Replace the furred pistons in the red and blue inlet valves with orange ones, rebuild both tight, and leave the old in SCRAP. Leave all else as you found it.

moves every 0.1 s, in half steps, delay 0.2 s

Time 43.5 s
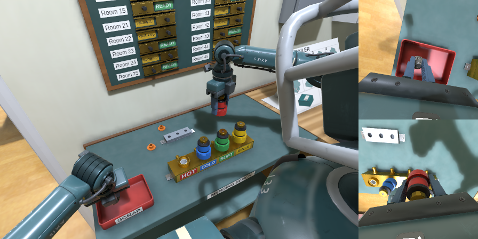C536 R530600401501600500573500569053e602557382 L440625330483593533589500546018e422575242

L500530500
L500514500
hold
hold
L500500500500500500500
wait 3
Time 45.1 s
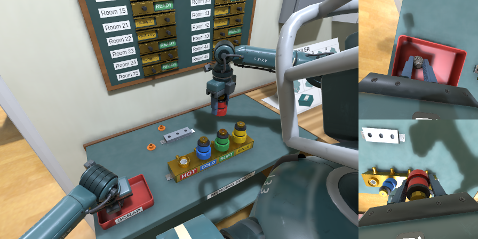C536 R530600401501600500573500569053e602557382 L440632330482593534589500546025e422576242

L500488500
L500492500
hold
hold
L500500500500500500475
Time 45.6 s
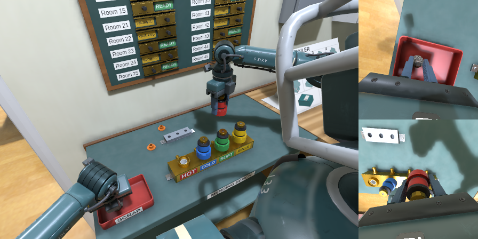C536 R530600401501600500573500569053e602557382 L441630330482593534589500546025e422576241

hold
hold
hold
hold
hold
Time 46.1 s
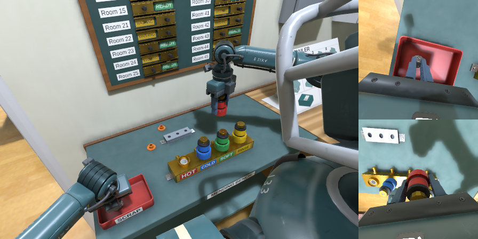C536 R530600401501600500573500569053e602557382 L441630330482593534589500546011e422576241

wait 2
L500488500
L500474500
L500454500
L500440503
L505448521
L513466544
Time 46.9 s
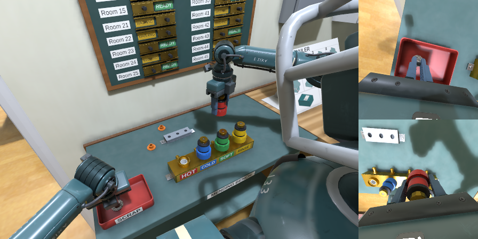C536 R530600401501600500573500569053e602557382 L441624330482593534589500546010e422575241

L522482574
L528490596
L531496605e498476618
L532498608501502498500e507478612
L532500608e517484612
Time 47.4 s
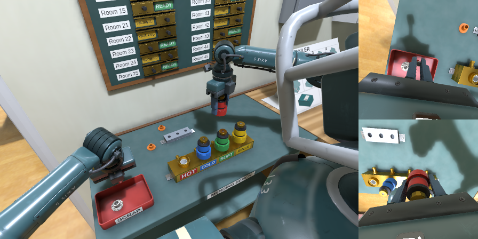C536 R530600401501600500573499569053e602557382 L445616344483593533589500546010e420571259

L534506609e525488610
L532510611e531492605
L530510607e538500600
L528514600502502501500
L526520589
